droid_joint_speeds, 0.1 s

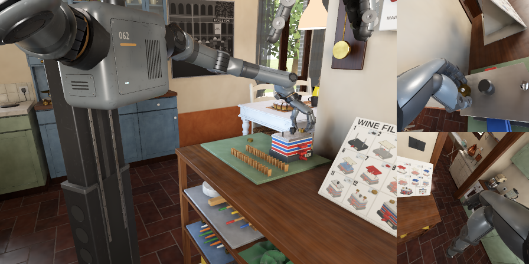R joints 70 65 -33 103 -111 96 -135, 554 -145 522, 0 0 -100, 100 0 0, 96, tips 17 -13 122, 29 106 123, 6 107 125, -18 107 121. L joints 18 73 -25 51 111 -48 -52, 506 671 141, 0 0 -100, -98 19 0, 33, tips 17 -22 123, 26 -71 125, 6 -72 125, -15 -71 121. Torso joints 853. Base. Camera 569 -582 499, -42 86 -30, 90 43 -3

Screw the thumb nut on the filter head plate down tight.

[0.00, 0.00, 0.00, 0.00, 0.00, 0.00, 0.00, 0.00, 0.000, 0.000, 0.000, 0.000, 0.000, 0.000, 0.000, 0.000, 0.000, 0.000, 0.000, 0.000, -0.06, 0.13, 0.03, 0.16, 0.01, -0.01, 0.12, 0.66, 0.000, 0.000, 0.000, 0.000, 0.000, 0.000, 0.000, 0.000, 0.000, 0.000, 0.000, 0.000, 0.000, 0.000, 0.000, 0.00]
